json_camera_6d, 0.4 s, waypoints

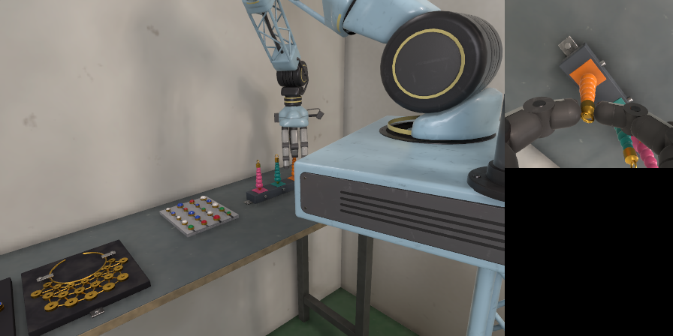R 148 -45 1189, 6 95 31, -7 32 -95, 11, tips 0 -19 158, 30 95 176, 0 15 160, -30 95 176. Base. Camera 457, -7 -95 -31
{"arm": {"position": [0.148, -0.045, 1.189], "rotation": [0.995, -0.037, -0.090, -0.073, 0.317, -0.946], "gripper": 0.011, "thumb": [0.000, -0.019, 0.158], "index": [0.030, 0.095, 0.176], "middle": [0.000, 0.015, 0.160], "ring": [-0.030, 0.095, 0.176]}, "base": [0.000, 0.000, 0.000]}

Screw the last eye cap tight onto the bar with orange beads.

{"arm": {"position": [0.159, -0.104, 1.148], "rotation": [0.994, -0.090, 0.068, 0.092, 0.307, -0.947], "gripper": 0.017, "thumb": [0.000, -0.024, 0.158], "index": [0.030, 0.107, 0.169], "middle": [0.000, 0.020, 0.159], "ring": [-0.030, 0.107, 0.170]}, "base": [0.000, 0.000, 0.000]}
